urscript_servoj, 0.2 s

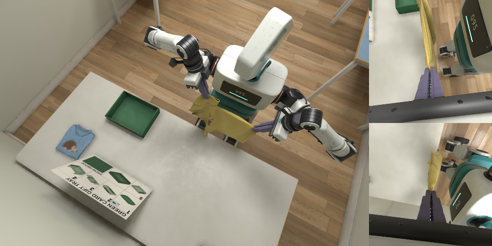R joints 143 46 -88 97 -33 101 156, 301 -131 443, 0 40 -92, -100 -6 -2, 3. L joints 111 50 -57 113 -48 103 -8, 302 135 359, 0 -40 -92, -100 0 0, 3. Torso joints 281. Base. Camera 732 -34 1196, -33 -15 -93, -47 88 3
servoj([2.4942, 0.8081, -1.5290, 1.6867, -0.5807, 1.7559, 2.7177]) # right
rq_move(249) # right
servoj([1.9286, 0.8701, -0.9924, 1.9734, -0.8388, 1.7923, -0.1443]) # left
rq_move(249) # left
set_torso([0.281])
set_base([0.000, 0.000, 0.0000])

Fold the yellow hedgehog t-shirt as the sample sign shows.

servoj([2.4676, 0.7888, -1.5460, 1.6681, -0.6213, 1.7529, 2.6942]) # right
rq_move(250) # right
servoj([1.9031, 0.8473, -1.0157, 1.9415, -0.8877, 1.8033, -0.1796]) # left
rq_move(253) # left
set_base([0.000, 0.000, -0.0001])
